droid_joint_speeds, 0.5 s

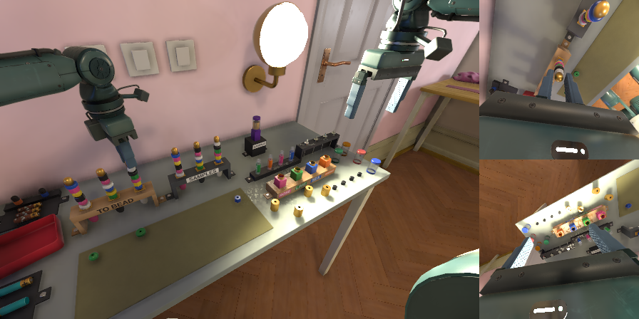R joints -23 126 27 82 -57 94 -171, 439 -445 1031, 0 0 -100, 0 100 0, 110. L joints 108 20 -105 67 109 -89 164, 562 115 923, 1 -1 -100, -88 -48 0, 22. Torso joints 265. Base. Camera 113 -26 1208, 77 -24 -59, -30 -96 0

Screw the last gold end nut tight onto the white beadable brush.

[0.00, 0.00, 0.00, 0.00, 0.00, 0.00, 0.00, 0.00, 0.00, 0.00, 0.00, 0.00, 0.00, 0.00, 0.02, 1.00, 0.000, 0.000, 0.000, 0.000]
